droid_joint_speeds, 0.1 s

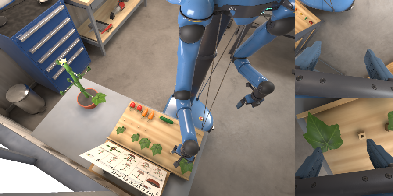R joints 5 18 85 -2 -104 -148, 544 -269 130, -1 -4 -100, -62 -79 4, 94. L joints 0 -24 136 0 -112 0, 275 216 164, 0 0 -100, 0 100 0, 94. Torso joints 765. Base. Camera 703 -471 1158, -49 3 -87, 10 100 -2

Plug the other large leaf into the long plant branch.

[-0.16, 0.26, -0.57, 0.16, 0.21, -0.16, 0.00, -0.01, -0.01, 0.01, 0.00, 0.00, 0.01, 0.00, 0.000, 0.000, 0.000, 0.00]
